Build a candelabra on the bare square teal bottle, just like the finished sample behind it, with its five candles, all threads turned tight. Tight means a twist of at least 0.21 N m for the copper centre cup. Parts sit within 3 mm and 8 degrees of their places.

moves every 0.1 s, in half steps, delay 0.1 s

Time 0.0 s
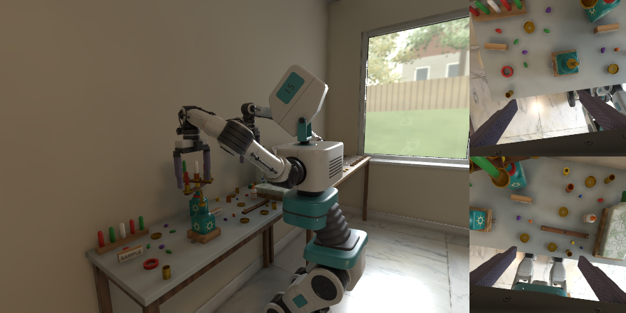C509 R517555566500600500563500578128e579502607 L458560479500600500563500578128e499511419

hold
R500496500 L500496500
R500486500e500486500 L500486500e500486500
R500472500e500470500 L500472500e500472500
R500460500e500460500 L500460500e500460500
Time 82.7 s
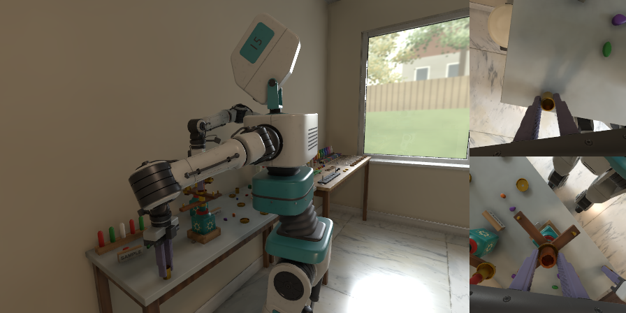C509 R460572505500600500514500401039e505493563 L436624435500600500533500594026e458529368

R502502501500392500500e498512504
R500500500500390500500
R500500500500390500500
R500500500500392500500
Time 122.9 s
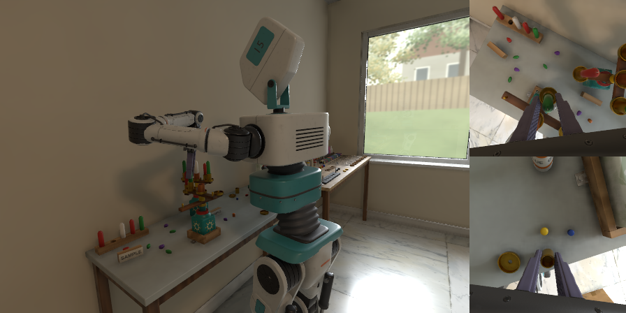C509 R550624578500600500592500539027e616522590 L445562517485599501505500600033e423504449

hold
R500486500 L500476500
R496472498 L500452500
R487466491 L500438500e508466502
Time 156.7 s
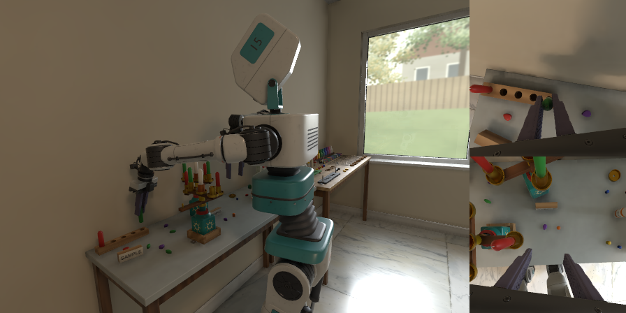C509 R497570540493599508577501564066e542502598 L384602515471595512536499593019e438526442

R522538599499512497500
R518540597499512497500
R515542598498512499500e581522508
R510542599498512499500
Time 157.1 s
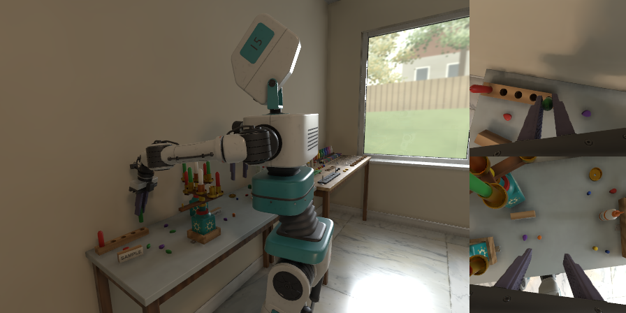C509 R502578561495600506582500557066e564511604 L384602516471595512536499593019e438526442

R506542598501512498500
R503546596501512498500
R498546596498512499500
R496548597498512499500
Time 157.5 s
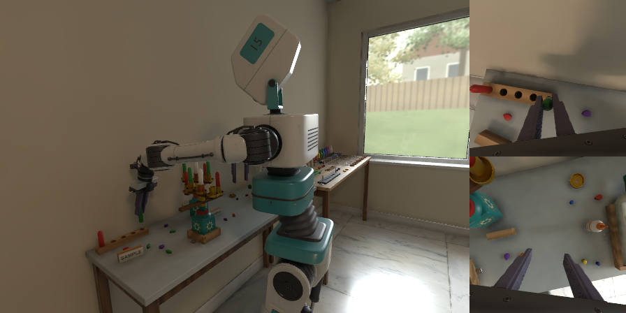C509 R503588583497600505587500549066e576515605 L384602516471595512536499593019e438526442

R491550597498510499500
R488550595500510500500
R482550592500512500500
R479550590500512500500e461508502
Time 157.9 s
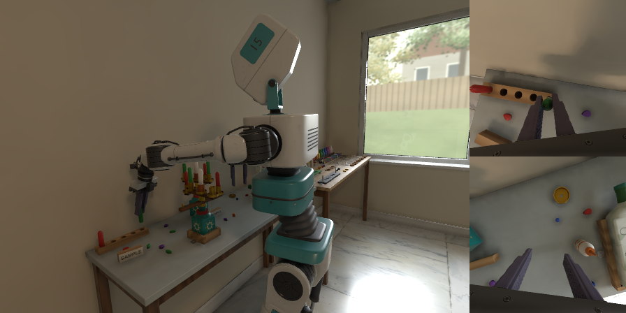C509 R502599604499600503591500542066e576518605 L384602516471595512536499593019e438526442

R474552590498512499500
R471552588497512501500
R468552585499512502500
R465548577500510500500
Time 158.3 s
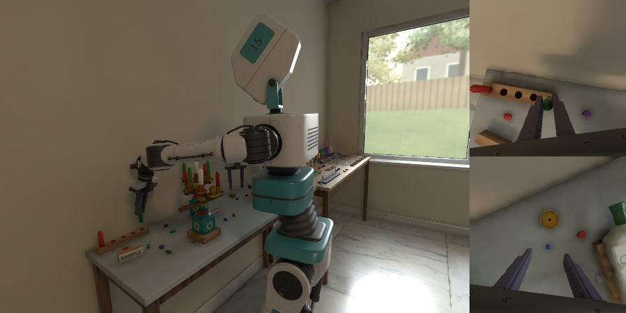C509 R497611624500600501594500533066e566522605 L384602515471595512536499593019e438525442

R468538558500508500500
R476526539502506501500
R484516523502504501500
R490508511
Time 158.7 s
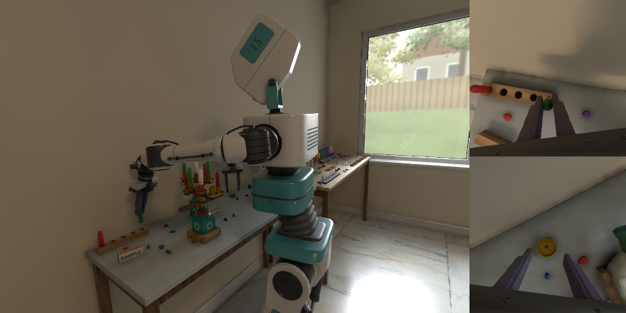C509 R491619638501600500596499527066e552528602 L384602516471595512536499593019e438525442

R494504504
hold
hold
R500498500
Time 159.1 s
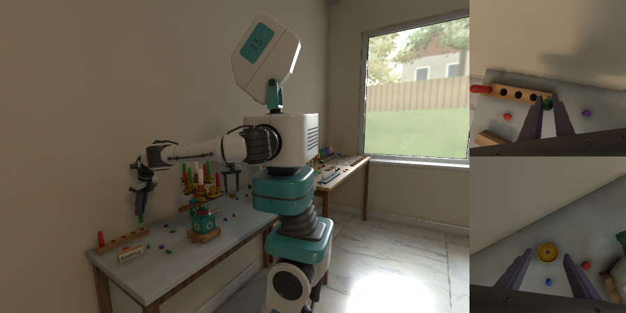C509 R490620639500600500596500526066e550529601 L384602516471595512536499593019e438525442

R499502502
R502520501
R500536500
R500534500
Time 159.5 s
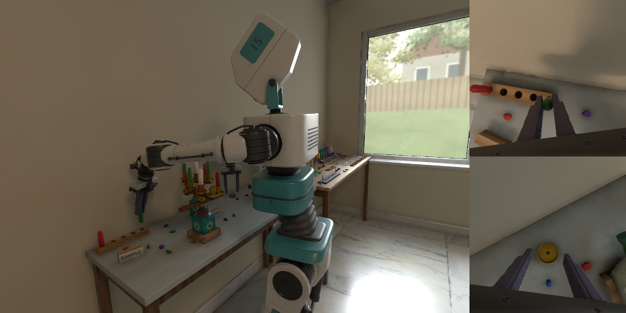C509 R490622639500600500596500526066e549530601 L384602515471595512536499593019e438525442

R500520500
R500508500
hold
hold
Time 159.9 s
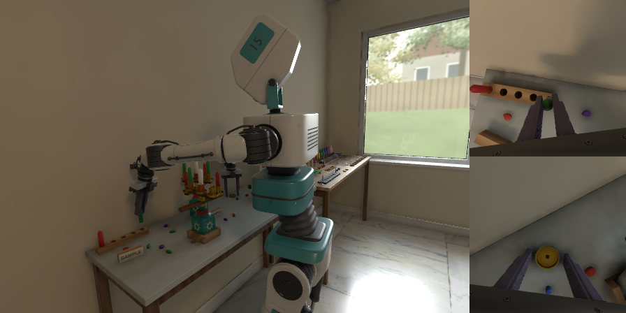C509 R490627639500600500596500526066e547533600 L384602516471595512536499593019e438525442

R502500501500500500460
R502500501500500500460
R500500500500500500460
hold
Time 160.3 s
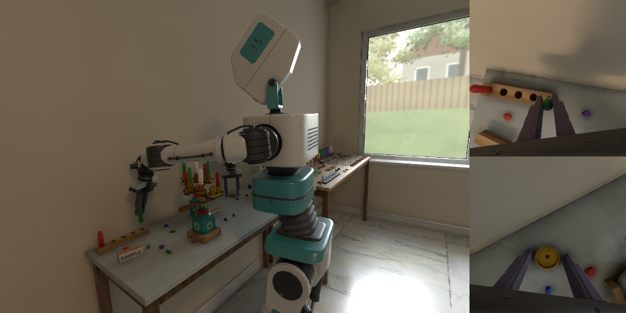C509 R490627640500600500596500526066e548533600 L384602516471595512536499593019e438525442

hold
R500500500500500500460
R500500500500500500490
R500500500500500500490
R500500500500500500490
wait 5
R500486500
R499472497
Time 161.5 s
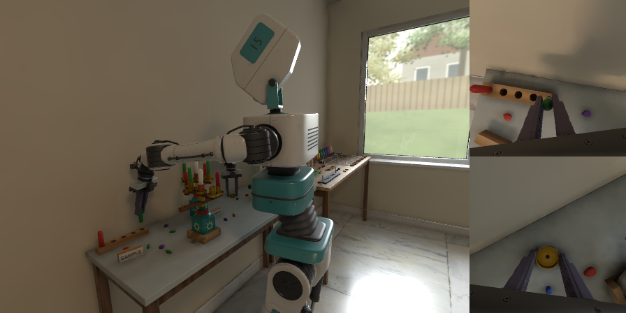C509 R490627639500600500596500526048e548533600 L384602516471595512536499593019e438525442

R501468485
R500470469
R499462450
R498450434
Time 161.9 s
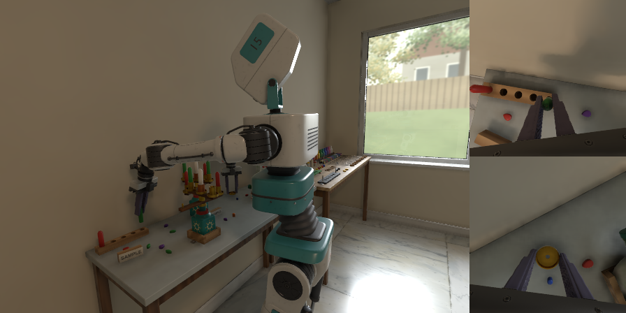C509 R490621636500600501596500526048e552529602 L384602516471595512536499593019e438525442

R499442423497498501500
R498440416
R497440413498498499500e522470505
R497440413e512468504
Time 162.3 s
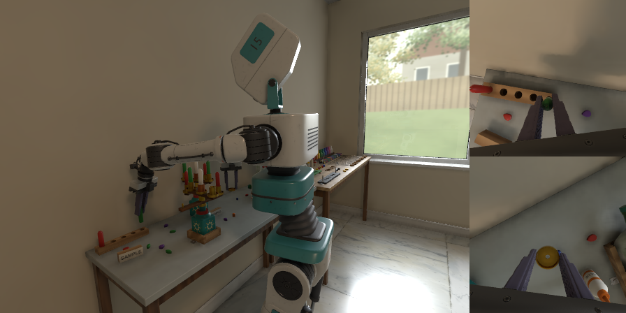C509 R489609620499600501596501527048e561522604 L384602516471595512536499593019e438525442

R497440413498498499500
R497440413
R496440415498498499500
R494440414
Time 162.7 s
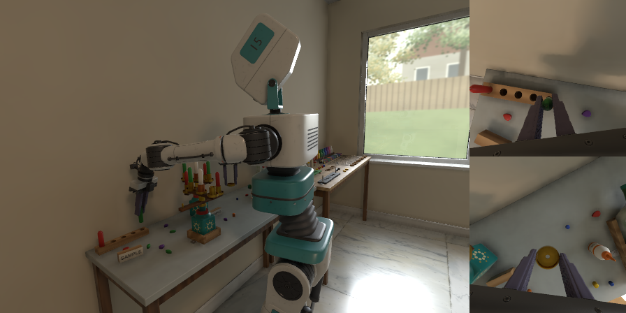C509 R489596601499600501596500528048e564516605 L384602516471595512536499593019e438526442

R495442412498498499500
R497442413498498499500
R497442413498498499500
R496442415498498499500
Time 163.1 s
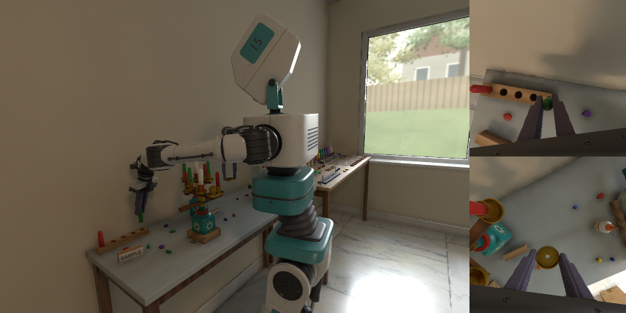C509 R489583582500600501596500530048e561512604 L384602516471595512536499593019e438526442

R495444417498498499500e463470490
R497448422e463466488
R498458438
R499472459498498499500
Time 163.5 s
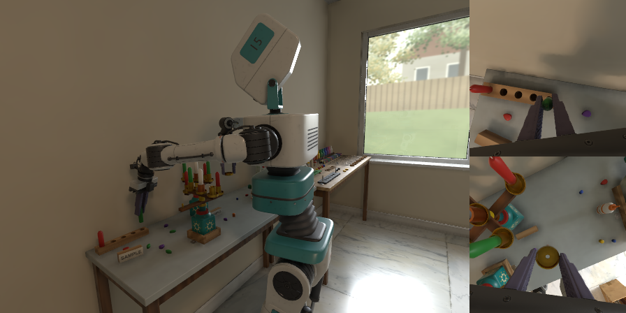C509 R488570564500600501595500531048e553505602 L384602515471595512536499593019e438525442

R498484477
R500492487
hold
hold
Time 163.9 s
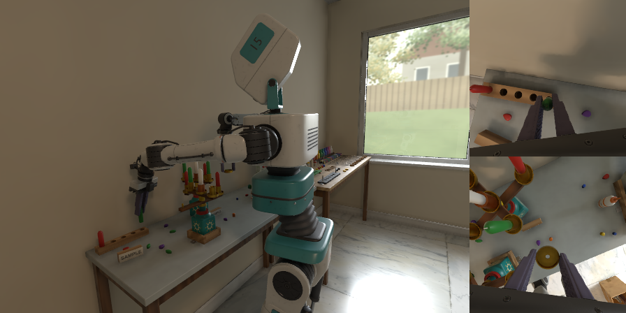C509 R488566558500600500595500531048e549503600 L384602516471595512536499593019e438525442

hold
B500500504
R498500499 B500500516
B500500533
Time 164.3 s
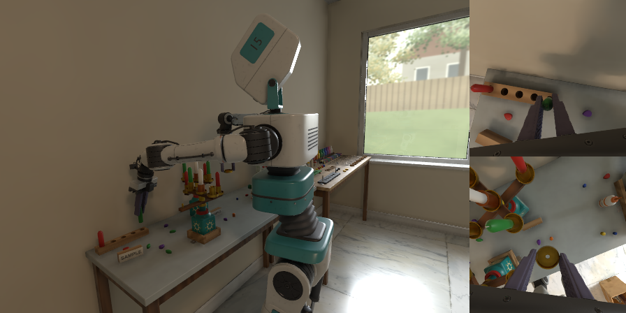C509 R487566557500600500595500532048e549503600 L384602514471595511535499594019e438525442

L497500496 B500500548
L498500495 B500500559
R498498499 B500500564
B500500564
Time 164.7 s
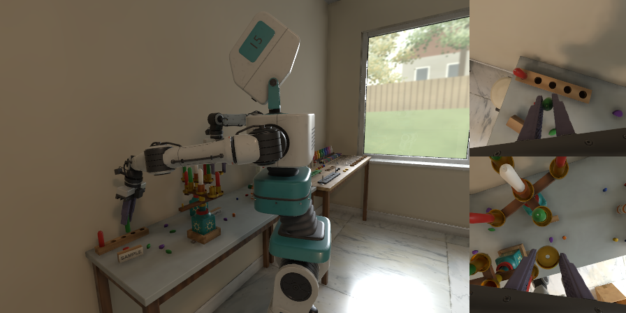C509 R474566546500600500589500547048e531503599 L378602487470595507520499598019e443525426

B500500559
B500500550
L502500501498500499500 B500500535
L501500503 B500500518
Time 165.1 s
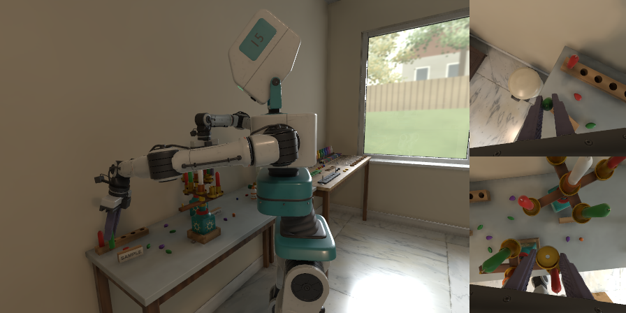C509 R462566531500600500579500561048e508503592 L378602457469595502504499600019e452525407

R501500503499500502500
R503500504 L500500504
R502500501
hold
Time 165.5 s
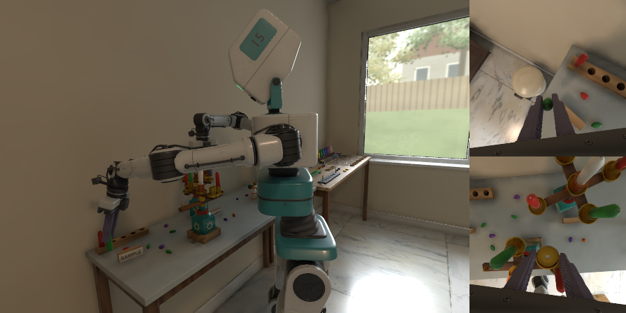C509 R461566530500600500578501562048e504503591 L378602455469595501502500600019e454526405

hold
hold
R500496500
R500476500
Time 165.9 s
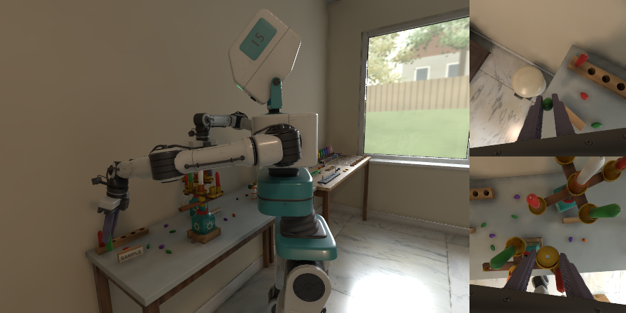C509 R461566530500600500578500562048e504503591 L378602455469595501502500600019e454526405

R497450496
R492428489
R488416480
R480418469500498500500
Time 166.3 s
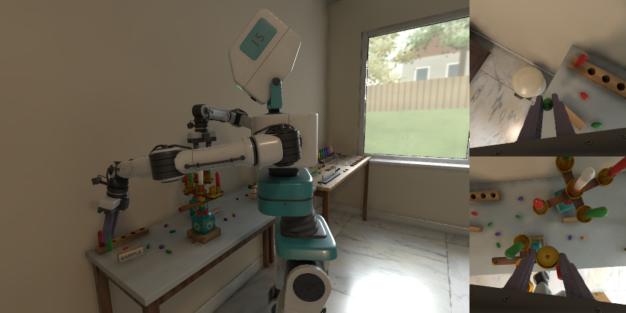C509 R460553528499600500578501562048e504499590 L378602455469595501502500600019e454526405

R474430458
R468450448e462462447
R463470441
R458492433
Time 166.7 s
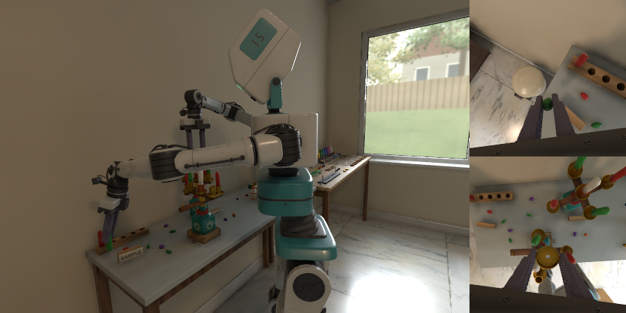C509 R454540518500600500578500563048e497491580 L378602455469595501502500600019e454525405

R456514428
R457538426
R458556427499498502500
R463574436
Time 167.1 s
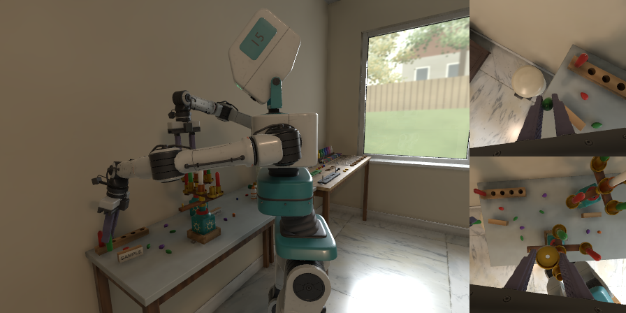C509 R445544502500600500578500563048e486490566 L378602455469595501502500600019e454525405

R470584449
R477590461e477534470
R485590472
R492574485
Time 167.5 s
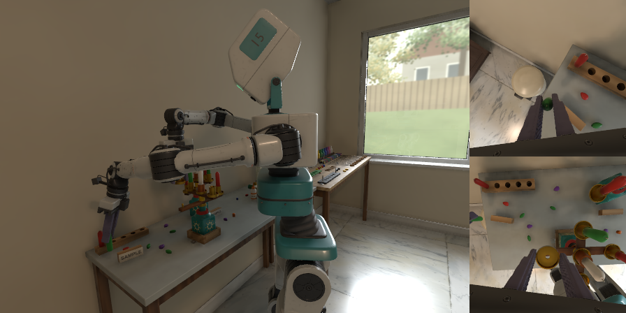C509 R439563491500600500577500564048e479497556 L378602455469595501502500600019e454526405

R496552494500498500500
R498530499
R500516500
R500506500
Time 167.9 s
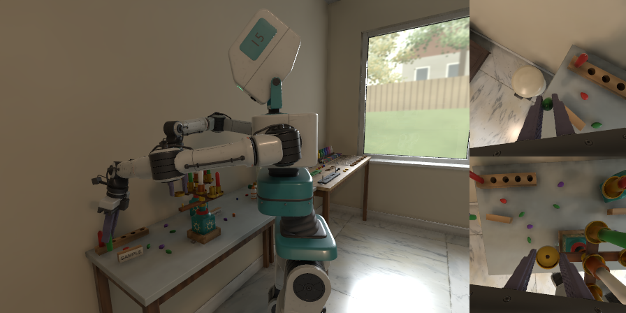C509 R438573490500600500577500564048e477503554 L378602455469595501502500600019e454526405

hold
R500500500
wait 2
R516514481
R528528467
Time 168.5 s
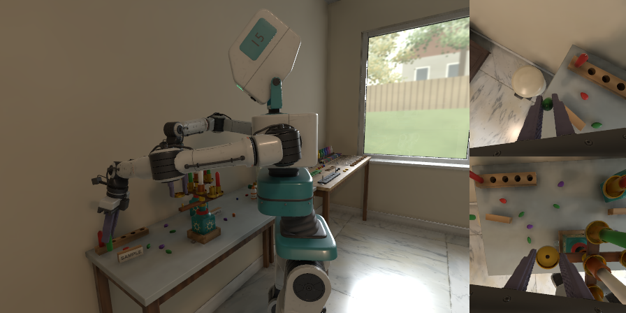C509 R438574490500600500577500564048e477503554 L378602455469595501502500600019e454526405

R522528475
R507520490
R501518498
R500520500
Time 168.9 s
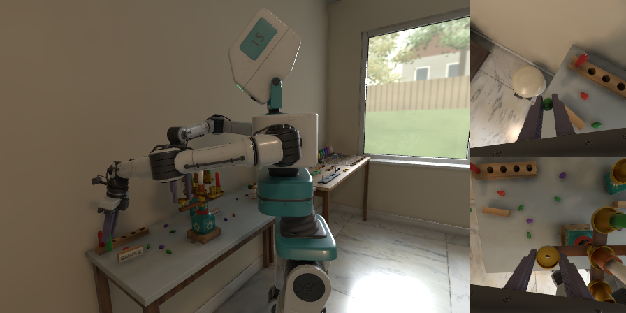C509 R442579485500600500577500564048e476506552 L378602455469595501502500600019e454526405

R499524502
R500524500
R500516500
hold
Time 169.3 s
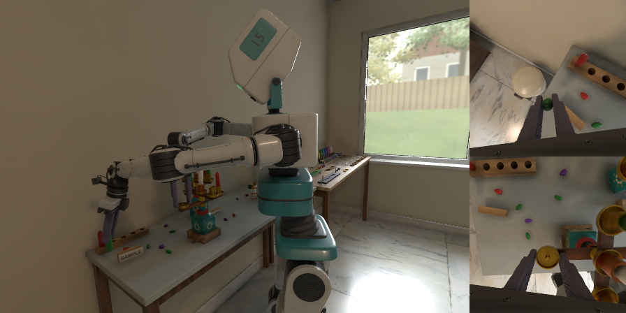C509 R442584485500600500577500564048e476508552 L378602455469595501502500600019e454526405

R500502500
hold
R500502500500500500514
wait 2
R500500500
hold
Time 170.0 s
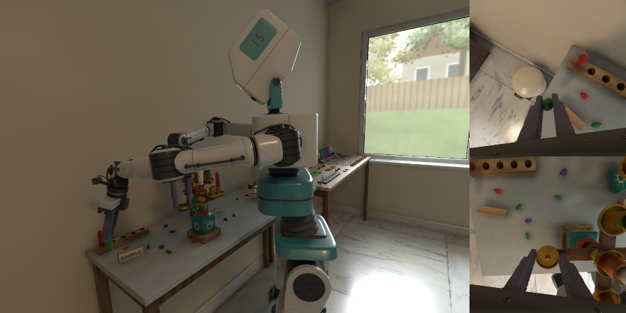C509 R442585485500600500577500564048e476508552 L378602455469595501502500600019e454526405

R500500500
hold
hold
R500474500500502500500
R501444503499504502482 L502498501
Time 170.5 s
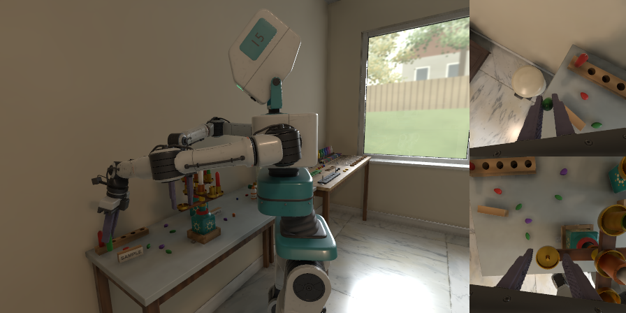C509 R442584485500600500577500564062e476509552 L378602455469595501502500600019e454526405

R503420508501506503500 L517484506500504500500
R505406516504510502500 L533468515500510500500
R509398527504510502500 L551454524500516500500
R513402540504510502500 L565444531500520500500
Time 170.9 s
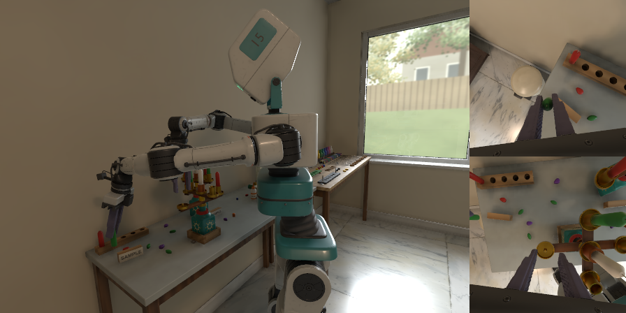C509 R443566488498600501580501560044e478500554 L383598457469595502507500600019e454524402

R518410556504512502500 L574438535501522498500
R524420568504512500500e539456547 L578438535499522497500e504462475
R528434582504510500500 L581440535499522497500
R532448591504510502500 L581442535499524497500
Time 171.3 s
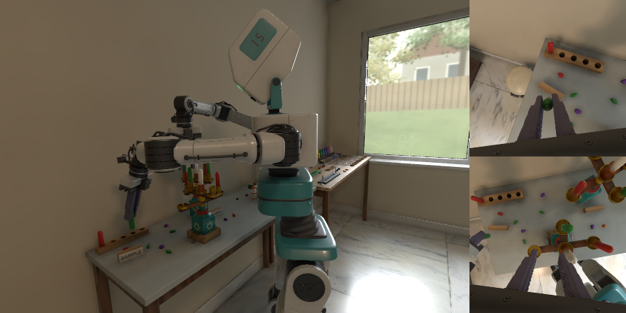C509 R447547501497600504585501553044e484490562 L399584465469595507523500597019e455516395

R534462596504512502500 L582444537501524498500
R537474600504512500500 L584446538500522500500
R538486602504510500500 L585448536499522497500e503466504
R539496603504510500500 L586448539499524497500
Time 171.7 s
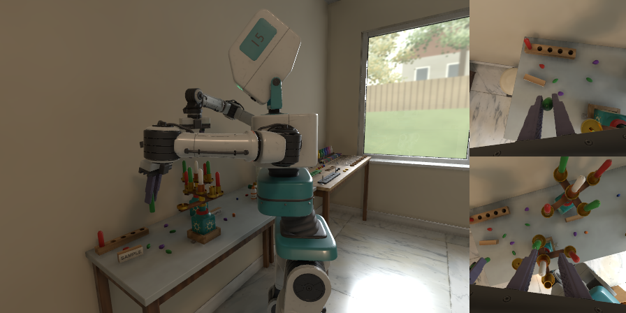C509 R455539522495600506589501545044e496488578 L417572473471595513540500592019e456510392

R539502603504512500500e573512564 L587450540499524497500
R539508603504512500500e583504558 L588454538500522500500
R542514602504510500500e583514553 L589458536500522500500
R543518600504510500500e578530549 L590460539501522498500
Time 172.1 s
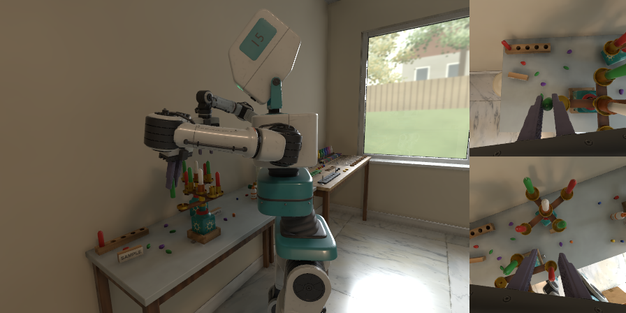C509 R463540545495599509593501538044e512490592 L436561482473595517555500584019e457503395

R541522600504512500500e577540544 L592464540499522497500
R541524600504512500500e576544536 L593466538498524499500
R541528600504512500500e577544530 L591470537500522500500
R542532598504512500500 L586478535501520498500
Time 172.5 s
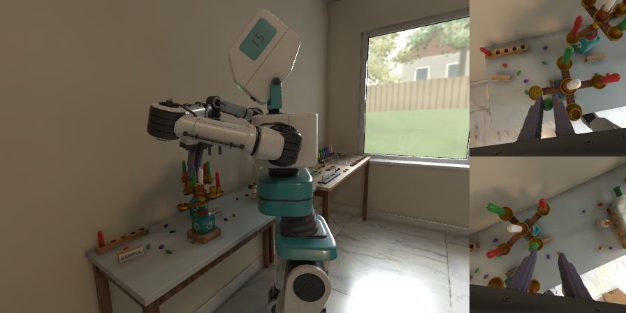C509 R472545568495599512595501530044e530499603 L456553490477595521569501573019e457497402

R543534596506510501500 L567486527501516498500
R541536595506510501500 L549494518501512498500
R542538593504512500500 L529498510501508498500
R542540593504512500500 L514498507
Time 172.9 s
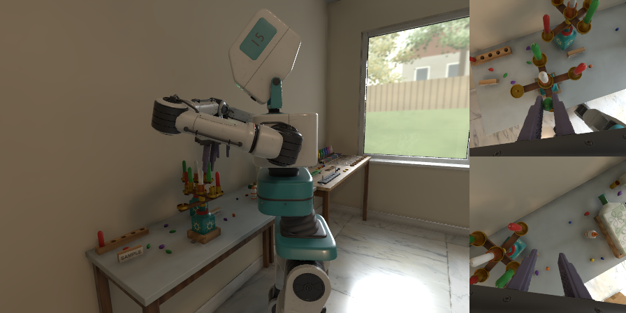C509 R481553589495599515598501522044e547510607 L470551496480595524576500565019e457494409

R542542593504510500500
R543544592505510498500
R544544590504512500500
R544546590506512501500
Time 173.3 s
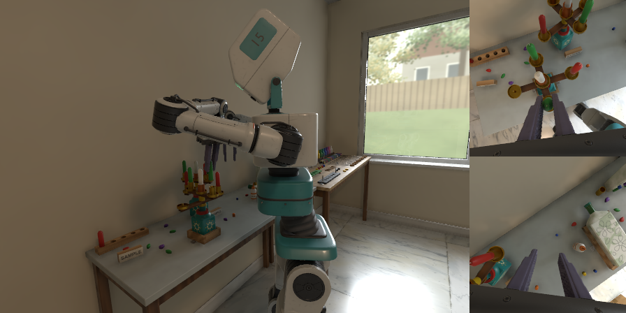C509 R491563609497598518599500514044e562518607 L471550497481595524577499564019e457494411

R544548590506512501500e543530486
R542548589504510500500e540524487
R542550589504510500500e533516488
R543552587506512501500e528508489
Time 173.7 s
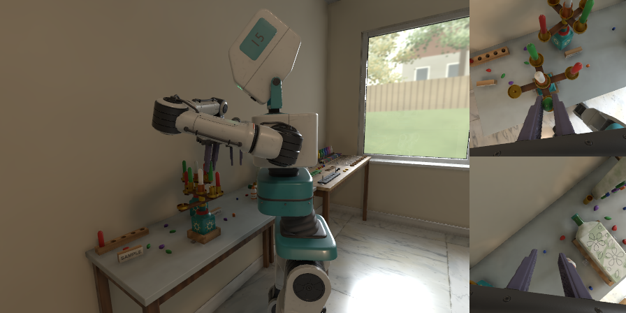C509 R500573629498598521600500505044e572524604 L471550497481595524577499564019e457494410

R544552585506512501500e522506491
R544552585504512500500e518510491
R544554585504510500500
R543556583504510500500
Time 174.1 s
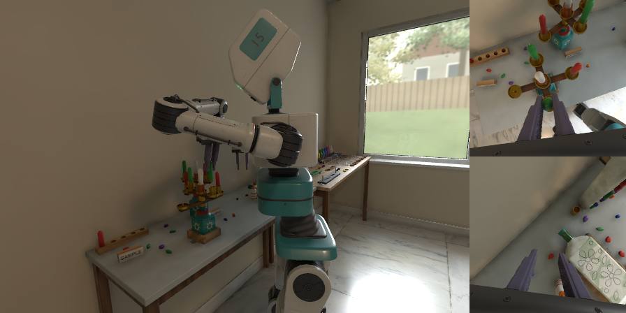C509 R510585649500597524600501496044e577526602 L471550497481595524577499564019e457494410

R544558581505512498500
R541556582506512501500
R543558583506510501500e483500507
R542560580504510500500e473500509
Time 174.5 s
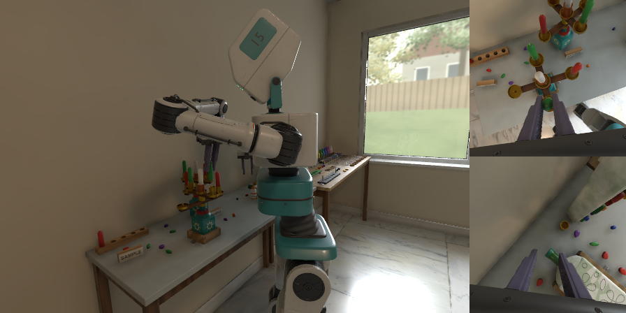C509 R520598667503596527599500488044e577525602 L471550497481595524577499564019e457494410

R540560576504510500500 L500500500
R538556571504510500500
R532544557504508500500
R519530541504506502500
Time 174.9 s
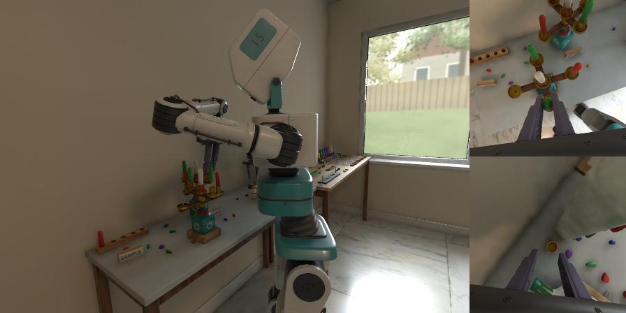C509 R529611683506596528598499480044e568523605 L471550497481595524577499564019e457494410

R510518525504504502500
R503508513
R500504504
hold
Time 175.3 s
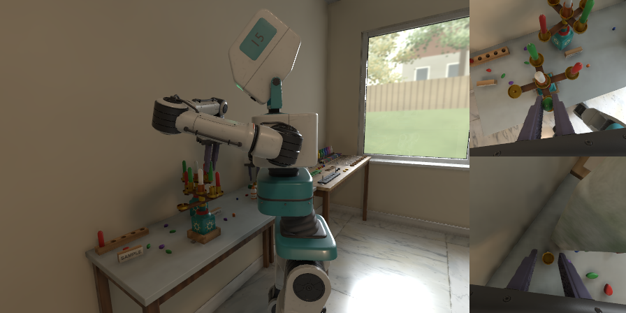C509 R531614688506595530598501478044e561521607 L471550497481595524577499564019e457494410

hold
R500528496 L505514489
R503554495 L509526482
R504546497 L506526488
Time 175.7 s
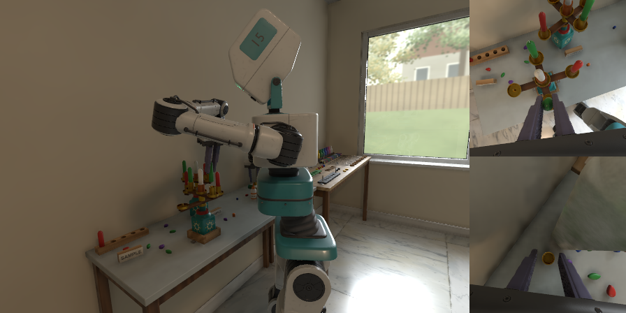C509 R532619687506595530598501478044e559521607 L471553495480595524577499564019e457495410

R500524500500500500460 L503522495
R500510500500500500460 L501518498
R498502499500500500460 L500518500
L500524500
